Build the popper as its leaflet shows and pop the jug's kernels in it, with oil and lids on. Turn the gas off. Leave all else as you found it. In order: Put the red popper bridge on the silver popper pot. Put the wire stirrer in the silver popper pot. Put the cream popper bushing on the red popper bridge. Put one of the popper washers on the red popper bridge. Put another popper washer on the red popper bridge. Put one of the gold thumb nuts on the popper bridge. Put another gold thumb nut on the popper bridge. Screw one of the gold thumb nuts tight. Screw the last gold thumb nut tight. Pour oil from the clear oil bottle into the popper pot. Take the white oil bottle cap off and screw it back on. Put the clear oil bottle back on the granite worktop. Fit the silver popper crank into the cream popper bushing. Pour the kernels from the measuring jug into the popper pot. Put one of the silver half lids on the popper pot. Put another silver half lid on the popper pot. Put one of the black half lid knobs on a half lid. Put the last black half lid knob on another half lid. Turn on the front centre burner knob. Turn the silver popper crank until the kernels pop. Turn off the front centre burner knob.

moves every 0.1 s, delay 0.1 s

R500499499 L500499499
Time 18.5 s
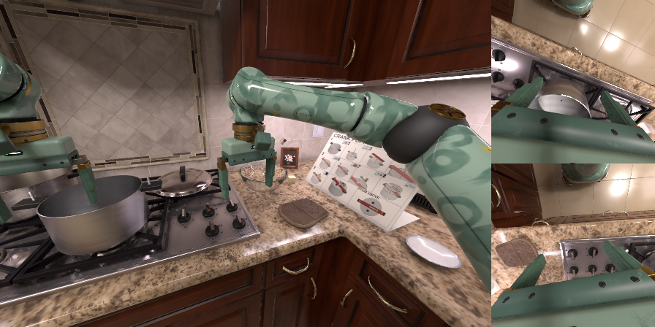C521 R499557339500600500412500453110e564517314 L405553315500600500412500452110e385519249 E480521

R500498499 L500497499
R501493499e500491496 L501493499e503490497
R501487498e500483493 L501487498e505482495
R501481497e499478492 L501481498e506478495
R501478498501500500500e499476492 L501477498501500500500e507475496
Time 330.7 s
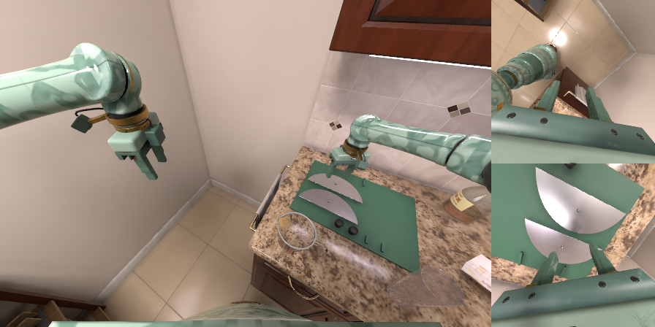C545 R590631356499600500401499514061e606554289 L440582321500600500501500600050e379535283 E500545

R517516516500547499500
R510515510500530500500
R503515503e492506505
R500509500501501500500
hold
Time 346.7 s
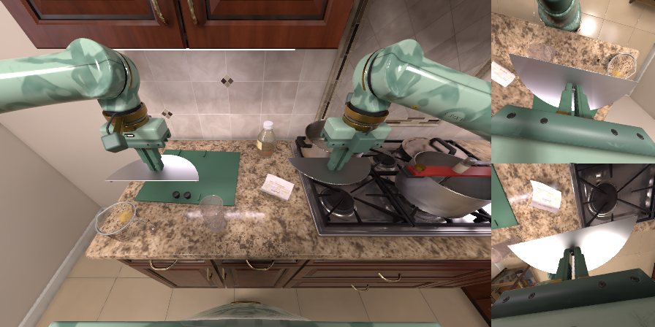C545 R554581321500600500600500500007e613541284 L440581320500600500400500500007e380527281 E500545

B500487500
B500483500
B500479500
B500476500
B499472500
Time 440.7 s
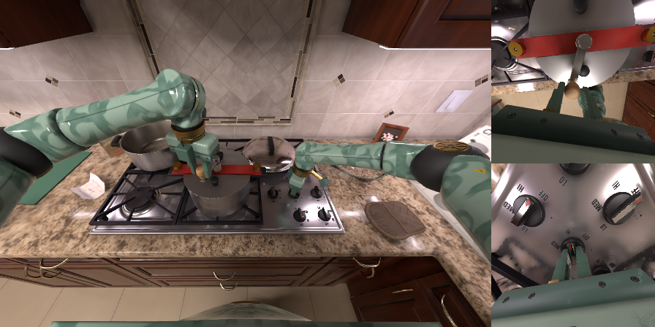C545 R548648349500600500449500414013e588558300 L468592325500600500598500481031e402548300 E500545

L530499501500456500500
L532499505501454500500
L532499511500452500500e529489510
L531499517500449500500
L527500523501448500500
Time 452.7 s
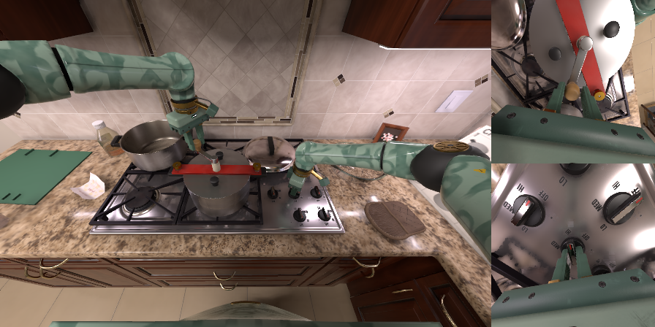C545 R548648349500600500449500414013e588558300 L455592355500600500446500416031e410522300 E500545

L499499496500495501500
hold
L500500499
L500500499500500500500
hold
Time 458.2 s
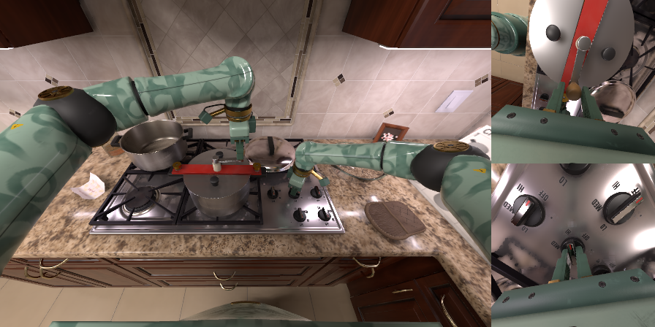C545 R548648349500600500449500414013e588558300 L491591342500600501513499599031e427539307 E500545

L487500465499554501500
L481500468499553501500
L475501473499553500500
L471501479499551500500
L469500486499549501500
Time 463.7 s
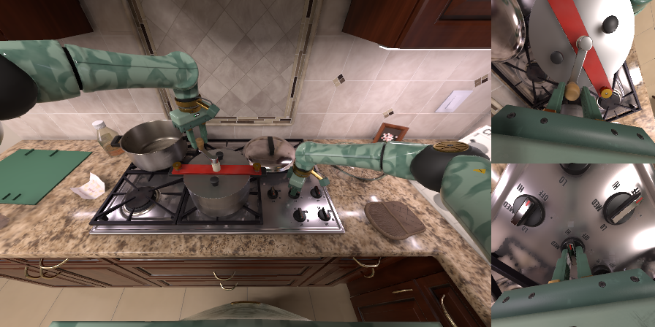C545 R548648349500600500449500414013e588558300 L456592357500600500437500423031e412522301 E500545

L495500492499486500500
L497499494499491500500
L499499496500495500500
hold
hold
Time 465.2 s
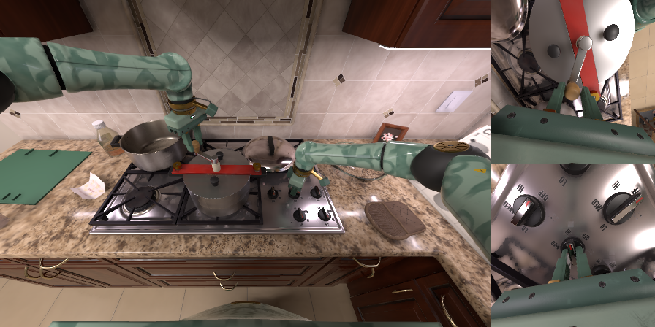C545 R548648349500600500449500414013e588558300 L454591354500600500449500414031e409520300 E500545

L502500502500504500500
L504500504500508501500
L505499506500511501500
L508499508500516500500
L510499510500520500500
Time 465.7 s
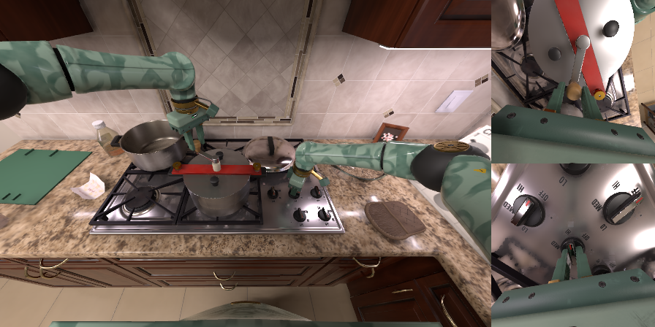C545 R548648349500600500449500414013e588558300 L456591357500600500435500424031e412523301 E500545

L513500511500524500500
L517500512500528500500
L520500511501531500500
L522500510501534500500
L525499507501538500500
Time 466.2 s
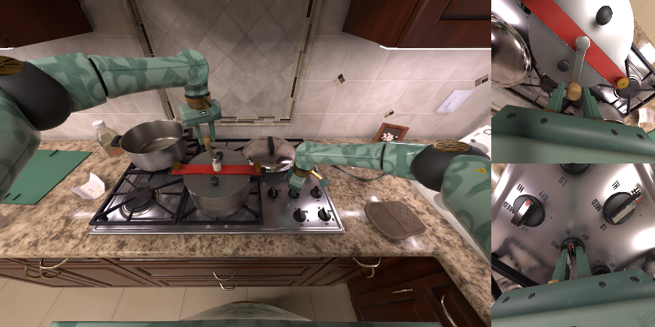C545 R548648349500600500449500414013e588558300 L465592363500600500405500467031e422529305 E500545

L529499504500541500500
L532500499500544500500
L532500494501546500500
L531500488501548500500e514505502
L530500482500551500500e509503500
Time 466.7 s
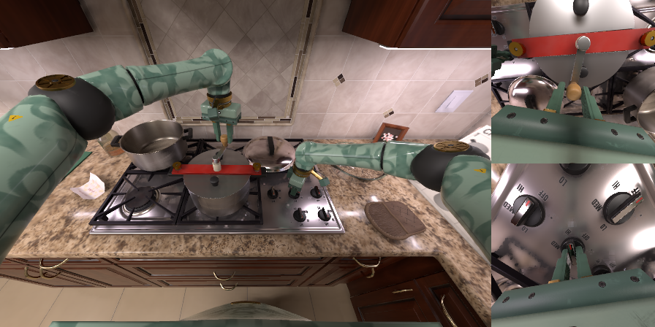C545 R548648349500600500449500414013e588558300 L481591361500600500412500548031e433534307 E500545

L527500476500552500500
L523500471500553500500
L515500466500554500500
L509500464500555500500
L502500463499555500500
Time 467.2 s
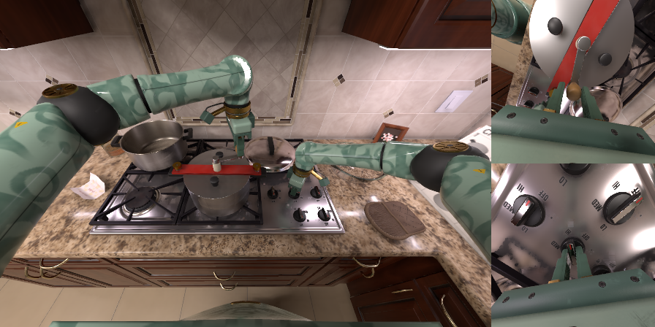C545 R548648349500600500449500414013e588558300 L491592346500600501492499600031e430538308 E500545

L495500463499555500500
L487500465499554500500
L480500468499554501500
L475500474499552501500
L472501479499551500500
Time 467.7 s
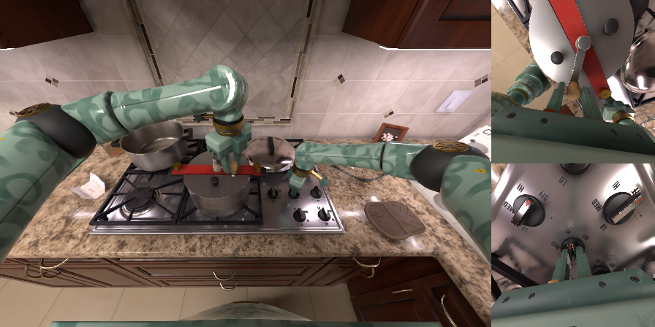C545 R548648349500600500449500414013e588558300 L484591329500600501580500560031e416545305 E500545

L470501485499549500500
L469500491499547501500
L469500497500545501500
L471500502500542501500e480519489
L474500506499539501500
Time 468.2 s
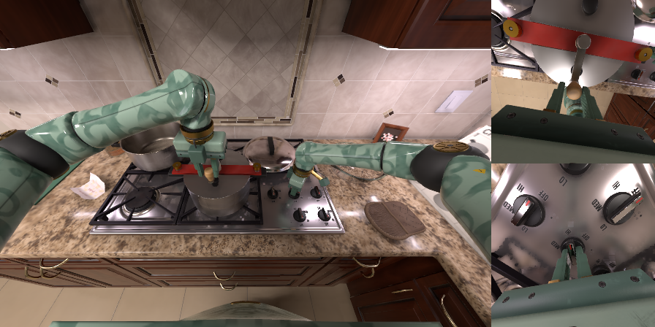C545 R548648349500600500449500414013e588558300 L467591325500600501598500478031e402555300 E500545

L477500509499537500500
L481500511500533500500e490505494
L484500512500529500500e492499496
L488500512500526501500e494498497
L490499511501522500500
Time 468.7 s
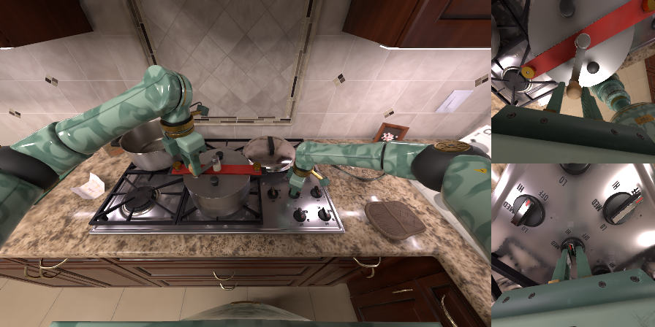C545 R548648349500600500449500414013e588558300 L457591331500600499569499428031e397557297 E500545

L493499509501518500500
L495500507500514500500e500501500
L498500505500509500500e499497500
L499500503500505500500e499496500
L500500501500501501500
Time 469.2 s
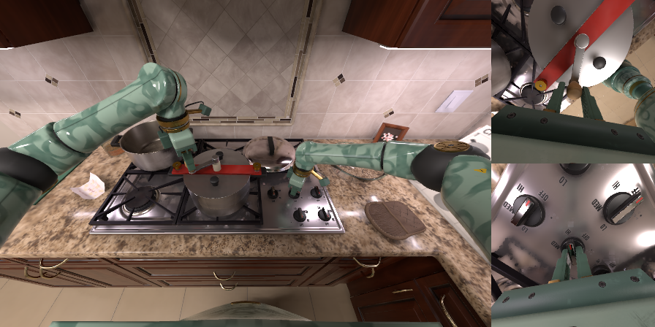C545 R548648349500600500449500414013e588558300 L454592334500600500550500414031e397558296 E500545

L502500498500497501500
L504499495501492500500
L505499493501488500500
L507499491500484500500
L510500490499480500500
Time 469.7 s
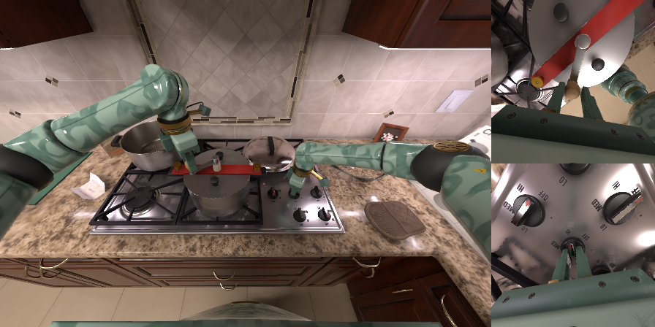C545 R548648349500600500449500414013e588558300 L456592331500600500564500423031e396555296 E500545

L513500489500476500500
L516500488500472500500
L519499488500469500500
L522499489500466500500
L526499492500462500500
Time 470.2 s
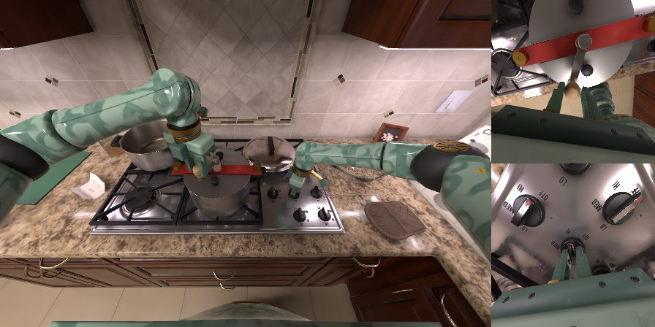C545 R548648349500600500449500414013e588558300 L465592325500600500594501467031e400549299 E500545

L528500496500459500500e519487510
L530500501500456500500
L532499505500454499500
L532499511500451499500e530488510
L530499517500449500500e532489509
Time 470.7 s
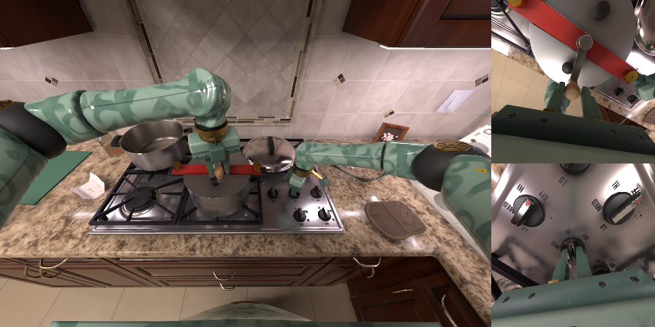C545 R548648349500600500449500414013e588558300 L481591327500600500588500547031e413541305 E500545

L527500524500448500500
L523499529501447500500
L517499533501445500500
L510499536501445499500
L502499537501446499500
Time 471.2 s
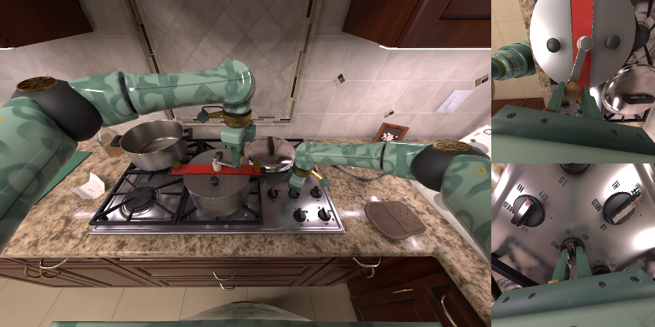C545 R548648349500600500449500414013e588558300 L491592342500600499508501600031e429534307 E500545

L494499537501445500500
L487499535501446500500
L481499532501446500500
L475499526501448500500
L471500521501449500500
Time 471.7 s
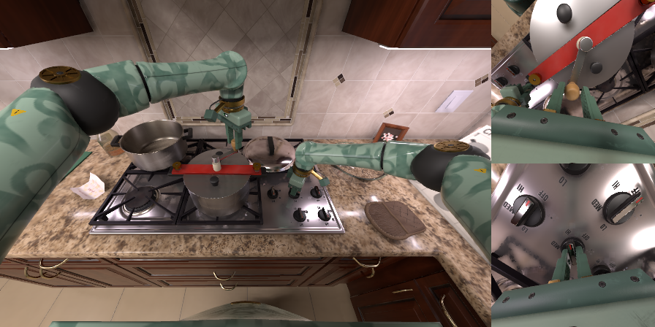C545 R548648349500600500449500414013e588558300 L484591360500600500421500561031e435531307 E500545

L469500515500451500500
L469499509500452500500
L470499502500455500500e479488496
L471500497500458500500
L474500494500461500500e475490494
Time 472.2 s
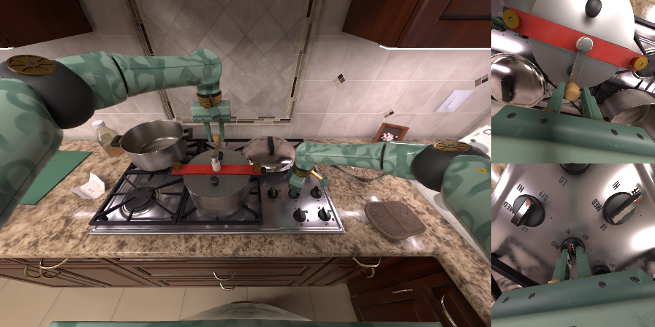C545 R548648349500600500449500414013e588558300 L467592364500600500402500479031e426527305 E500545

L477499491500463500500e476493495
L480499489500466500500
L484500488499470500500
L487500488499475500500e483495494
L490499488500479500500e484497495
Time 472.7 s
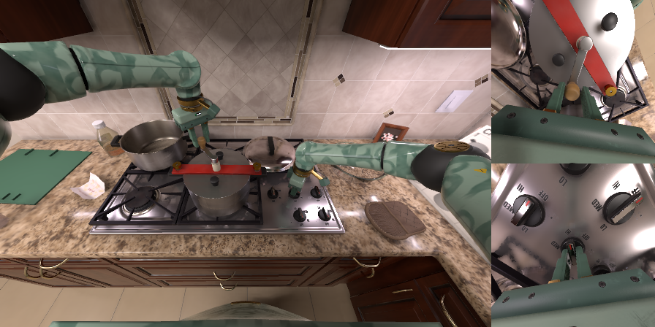C545 R548648349500600500449500414013e588558300 L457592358500600500431500428031e414522302 E500545

L492499490500482501500e488496495
L495500492499486500500
L497500495499491500500
L499500496500495500500
L500499498500497500500
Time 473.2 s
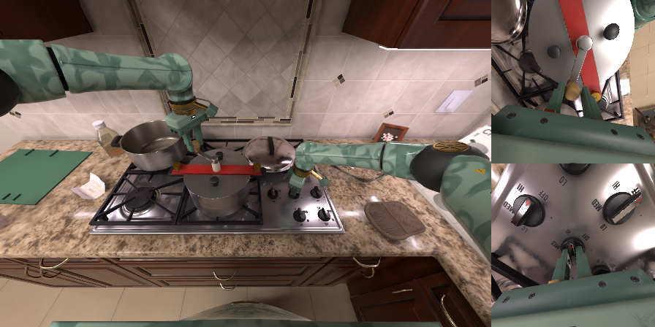C545 R548648349500600500449500414013e588558300 L454592354500600500449500414031e410521300 E500545

hold
hold
hold
hold
hold
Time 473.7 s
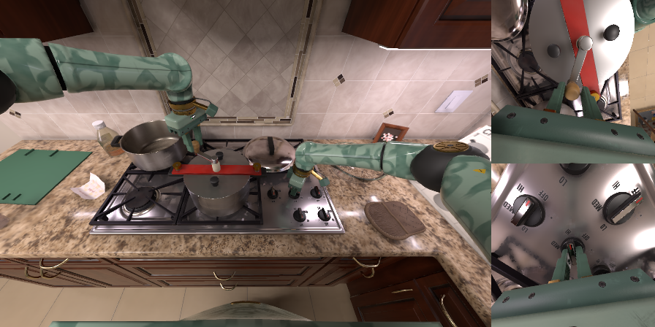C545 R548648349500600500449500414013e588558300 L454592354500600500450500413031e410521300 E500545

hold
hold
hold
hold
hold
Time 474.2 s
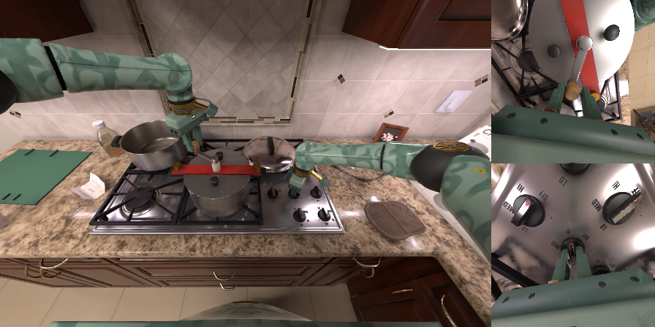C545 R548648349500600500449500414013e588558300 L454592354500600500450500413031e410521300 E500545

L501500501500502500500
L502500502500504500500
L504499504500508500500
L505499506500512500500
L508500508500516500500
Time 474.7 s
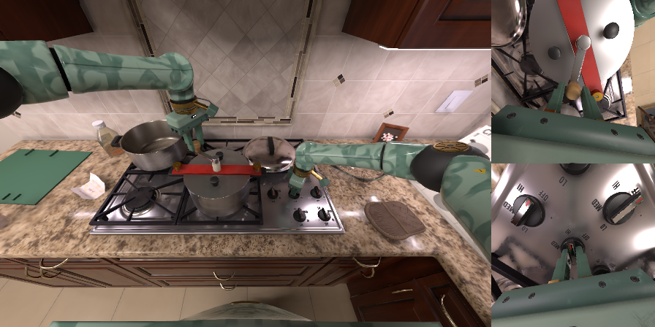C545 R548648349500600500449500414013e588558300 L455592356500600500440500420031e411522301 E500545

L510500510500520500500
L513499512501524501500
L516499512501527500500
L520500511500531500500
L522500509500535500500
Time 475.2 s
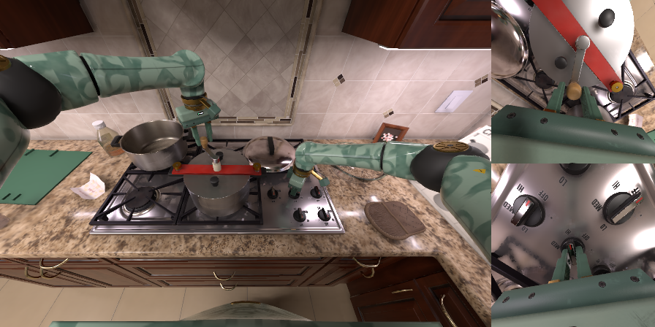C545 R548648349500600500449500414013e588558300 L463592362500600499411500455031e420528305 E500545

L526500507501538500500
L529500504501541500500
L531500499501544500500
L532500494501547500500e520505503
L531500488500548500500
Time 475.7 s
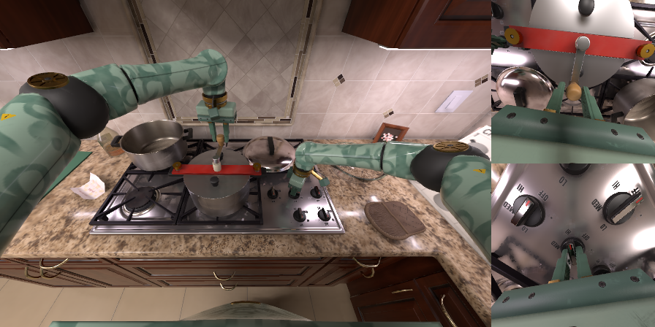C545 R548648349500600500449500414013e588558300 L478592363500600500405500531031e432534307 E500545

L530500482500550500500
L527500476500552500500
L523499471500553500500
L516500466500554500500
L509500464500554500500
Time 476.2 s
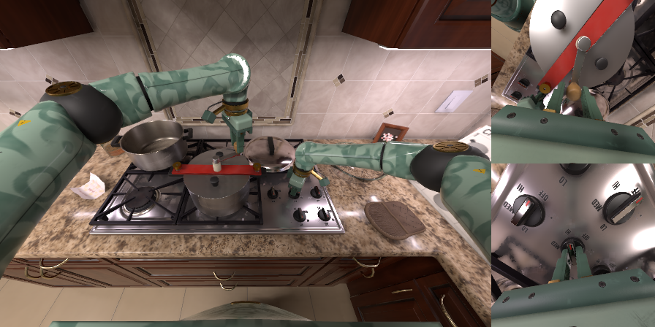C545 R548648349500600500449500414013e588558300 L490592350500600500472500596031e432537308 E500545

L501500463500555500500
L495500463499555500500
L487500465499554501500
L481500468499554501500
L475500474499553500500
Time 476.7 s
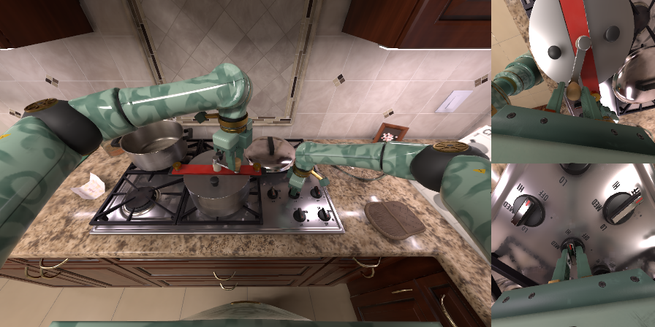C545 R548648349500600500449500414013e588558300 L486591331500600501567499575031e419544306 E500545

L471501479499551500500
L469501485499549501500
L469500491499548501500
L470500497499545501500
L471500502500542501500
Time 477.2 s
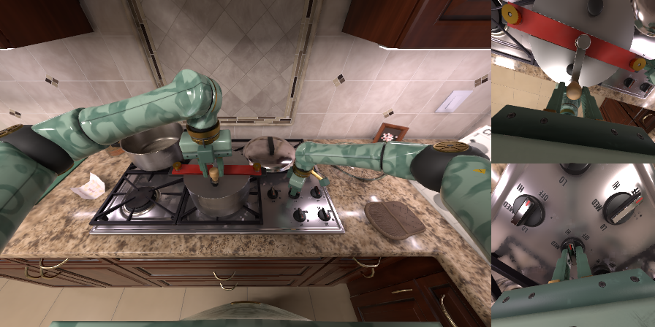C545 R548648349500600500449500414013e588558300 L471591325500600500600500494031e404552301 E500545

L474500506500539500500e484518490
L477500509499537500500
L481500511499533501500e491507494
L484500512500530501500e493502496
L487500511501525500500e494499497
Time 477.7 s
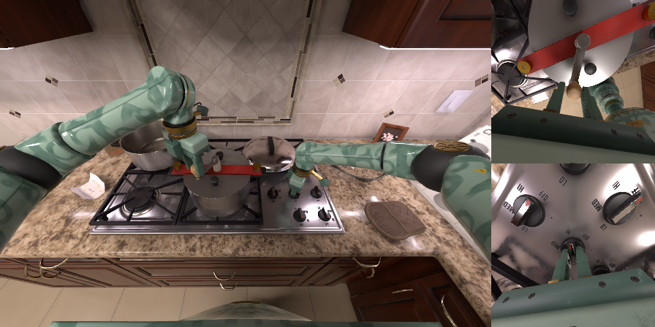C545 R548648349500600500449500414013e588558300 L459591329500600500575500434031e398558297 E500545

L490500511501522500500e496500498
L493499510500518500500
L495500508500514500500
L497500505500509501500e500498500
L499500503500505501500e499494500
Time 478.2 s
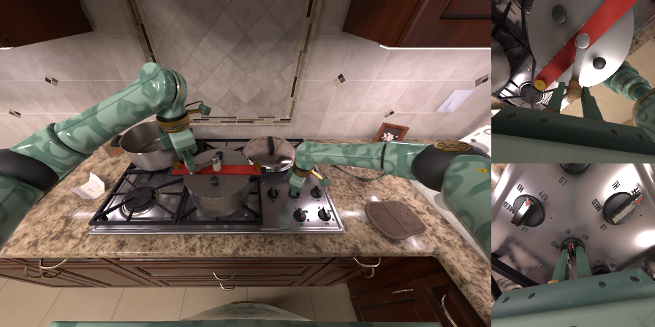C545 R548648349500600500449500414013e588558300 L454591334500600500552500414031e397558296 E500545

L501499500500501500500
L502499498500497500500
L504499495501492500500
L505500493501488500500
L507500491500484500500
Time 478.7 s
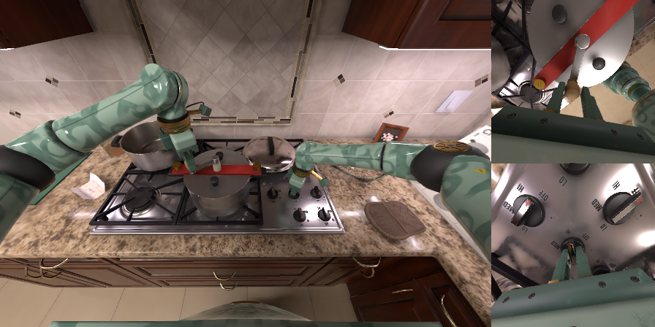C545 R548648349500600500449500414013e588558300 L455592332500600500559500419031e396556296 E500545

L510500490499480500500
L513499488500476500500
L516499488500472500500
L519499488500468500500
L522500490500466500500
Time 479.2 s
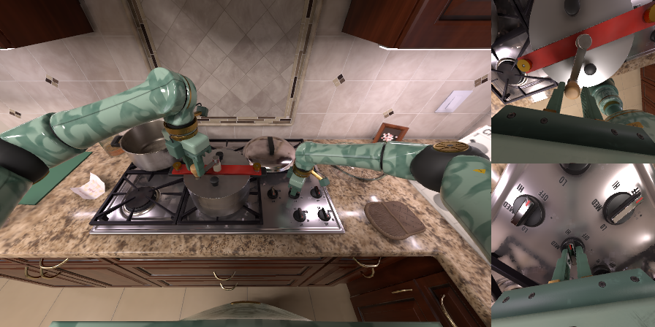C545 R548648349500600500449500414013e588558300 L463592327500600500589500455031e398550298 E500545

L526500492500462500500
L528500496499459500500
L531499500500456500500
L532499505500454500500e528487511
L531499511500452499500e529492510
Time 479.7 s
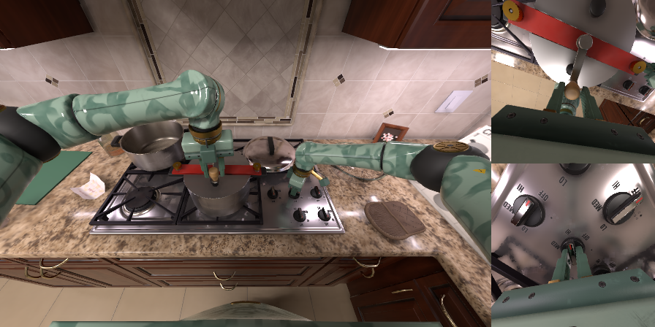C545 R548648349500600500449500414013e588558300 L478592326499600500595501530031e410542304 E500545

L530499517500449499500e531491509
L527499524501448500500
L523499529501447500500
L517499533501446500500
L510500536501445500500
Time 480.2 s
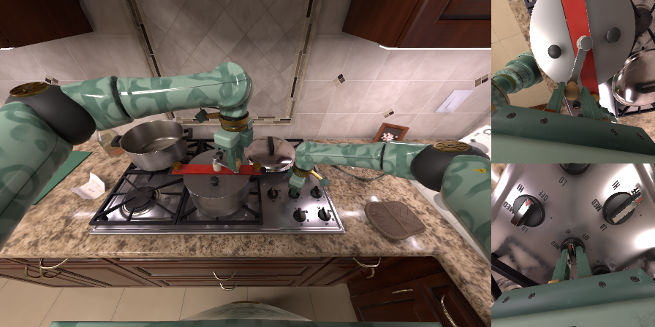C545 R548648349500600500449500414013e588558300 L490591339499600499529501596031e426535307 E500545

L502500537501445499500
L495499537501445499500
L487499535501445500500
L480499532501446500500
L475499527501448500500
